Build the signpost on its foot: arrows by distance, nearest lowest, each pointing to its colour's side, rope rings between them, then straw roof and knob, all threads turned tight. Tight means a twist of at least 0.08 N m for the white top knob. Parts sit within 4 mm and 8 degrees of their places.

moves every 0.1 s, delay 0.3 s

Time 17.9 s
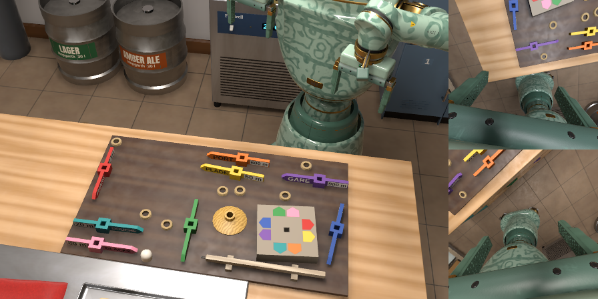C548 R520698536500600500418500557110e475656592 L580701467499600500418499557110e650667475

hold
R500500501 L500499501 B501499502
B503497506
B506495513
L500500500 B509492520
B512489526
B514486531
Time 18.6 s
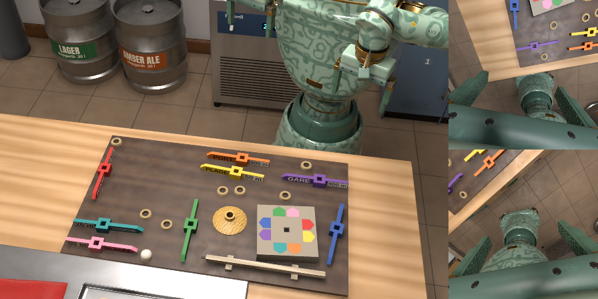C548 R520698535500600500417500556110e474656591 L581701467499600500417499556110e650667475

R500499500 B517484537
B519483542
B521481545
B523480548
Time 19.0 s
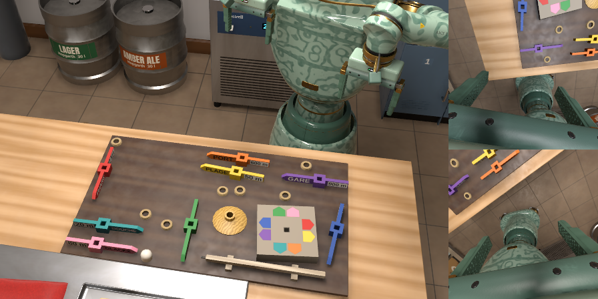C548 R518698525500600500412500547110e467656575 L585701464499600500412499547110e654667479

B524479552
B525478554
B525477555
B526477555
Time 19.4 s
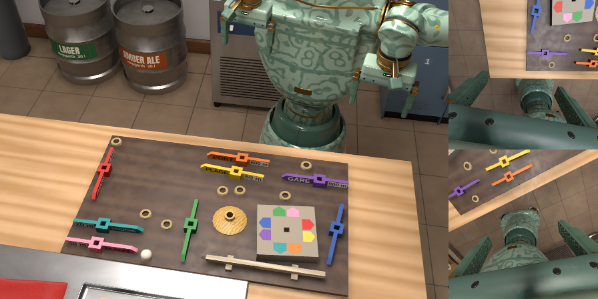C548 R517698510500600500406500534110e459656553 L593701460499600500406499534110e658667485

B525478554
B525478553
B524479551
B522480548
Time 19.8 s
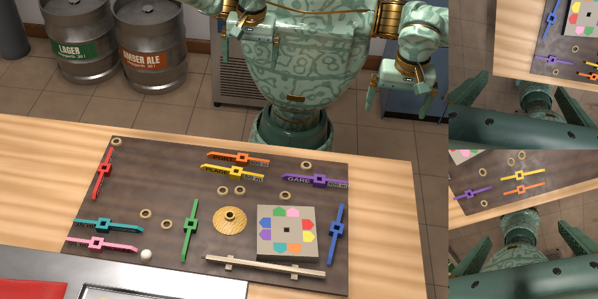C548 R518698496500600500402500520110e455656533 L601701457499600499402499520110e661667490

B520481545
B519483541
B517485536
B514487530
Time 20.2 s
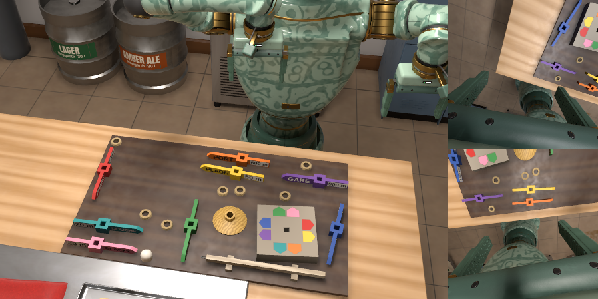C548 R522698481500600500400500505110e454656507 L609701455499600499400499505110e664667498

B511490524
B508492518
B505495512
B503498506
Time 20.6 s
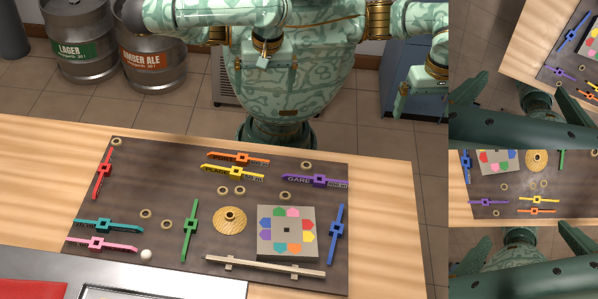C548 R526698471500600500400500494110e456656489 L615701454499600499400499494110e665667503

hold
hold
hold
hold
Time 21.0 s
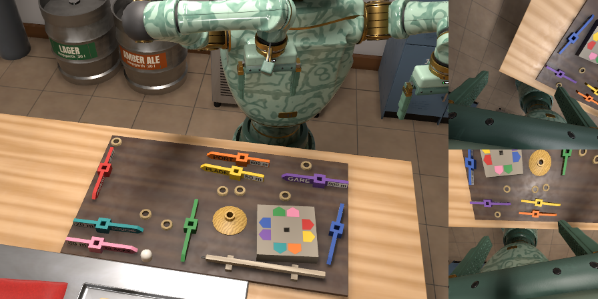C548 R527698469500600500400500491110e457656483 L617701454499600499400499491110e666667505

R500495501e500497500 L500495501e498490505
R500486502e500490502 L500486502e496475510
R499478503499500500500e501483505 L500477503499500500500e494466512
R500476503e501480506 L500475503e493467511
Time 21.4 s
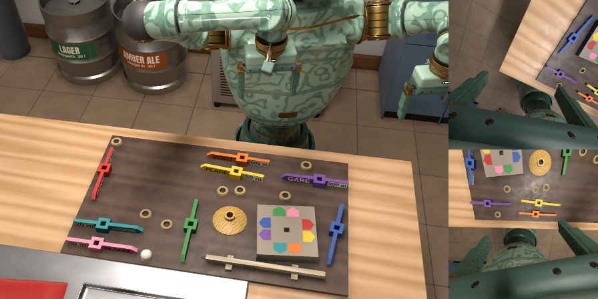C548 R527697469500600500400500491110e457656483 L617701454499600499400499491110e666665505

R500480500e502482505 L500480500e493471508
R500487498e501485503 L500487498e495477504
R500494498501500500500 L500495498501500500500e497487502
R500499500
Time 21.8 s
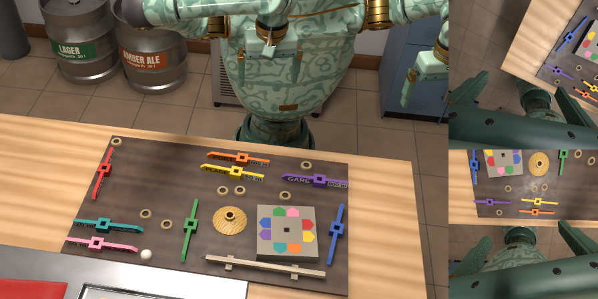C548 R527688470500600499400500491110e458650485 L617692455499600499400499491110e664654509

hold
hold
hold
R499502499501502500460
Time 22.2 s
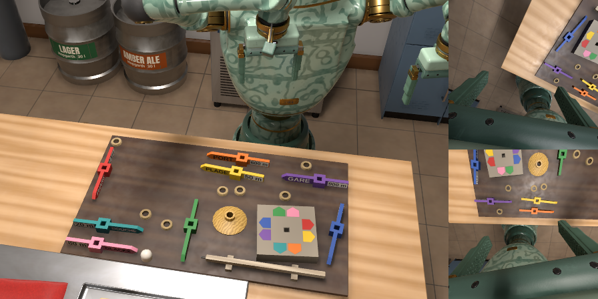C548 R527686469500600501400500491110e458646485 L617690454499600500400499491110e662648510

R498507494502505500460
R497514488503510500460
R495521483505514500466
R493529477508519499500
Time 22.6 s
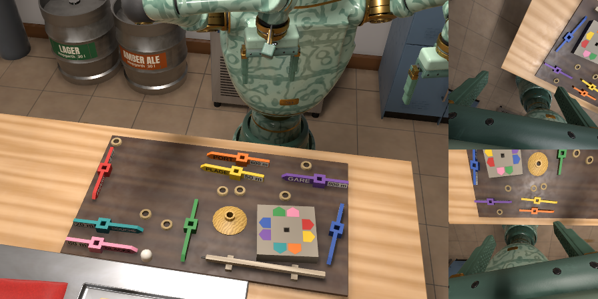C548 R527688468500600502400500495070e458647485 L617690454499600499400499491110e662648510

R492536472510524498500
R492541468510527497500
R493543466510529496500
R493543464510530495500
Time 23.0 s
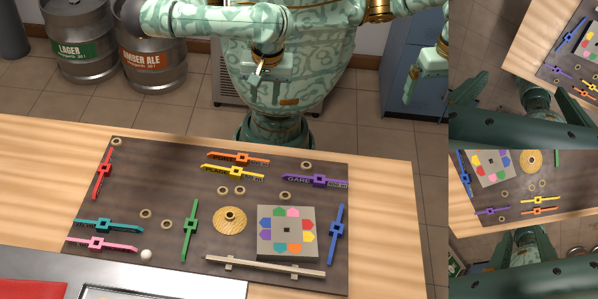C548 R525698460502599511402500518036e457653481 L617690454499600499400499491110e662648510

R493543463509529494500
R493544463508529492500
R493544462507530491500
R494543461506530490500
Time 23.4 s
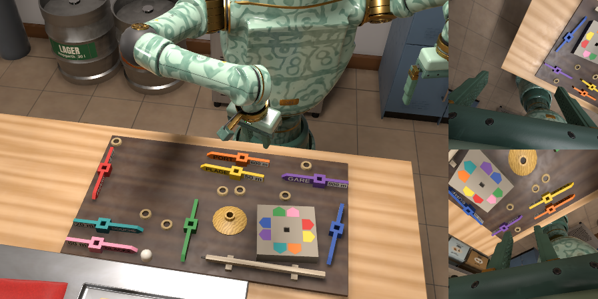C548 R521719442519595524422500562036e455671475 L617690454499600499400499491110e662648510

R494543460505530490500
R494542459504530489500
R494542459503530489500
R494540460501528489500
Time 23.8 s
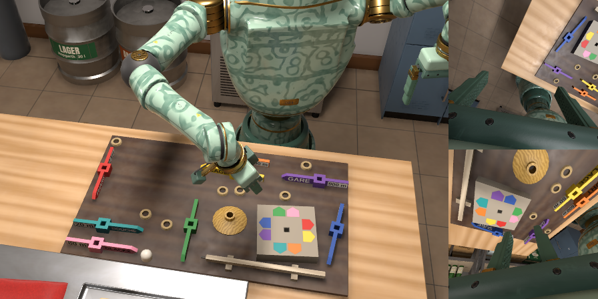C548 R519736427539589522451500587036e453683474 L617690454499600499400499491110e662648510

R495536462500526489500
R495529468499522491500
R496522475498518493500
R498514482498512495500
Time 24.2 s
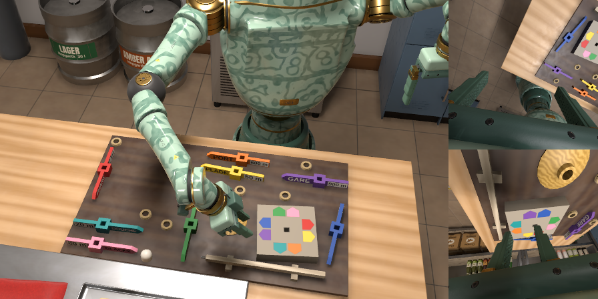C548 R516754410559581506492499600036e455699474 L617690454499600499400499491110e662648510

R499508489498507497500
R500503495
R500500498499502500500
hold
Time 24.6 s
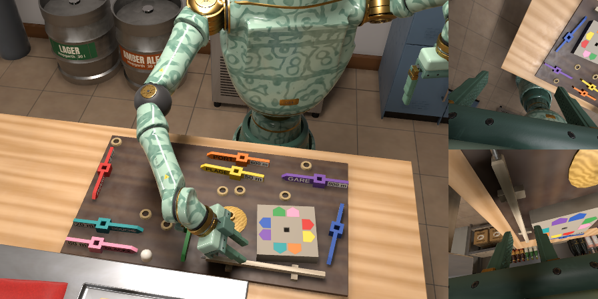C548 R514764400566574490516499599036e458708474 L617690454499600499400499492110e662648510

hold
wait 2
R501498501
hold
hold
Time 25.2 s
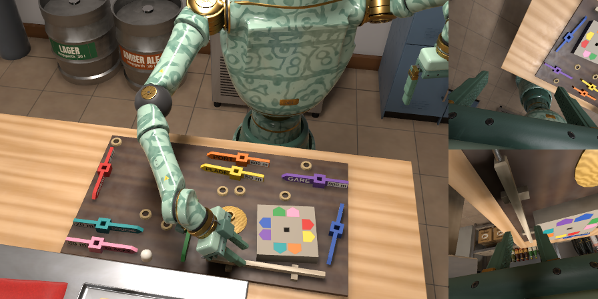C548 R514764400566574488517500598036e458709475 L617690454499600500400499492110e662648510

hold
R501505501500499499500
R501512501
R502519501501500499500
R501522501
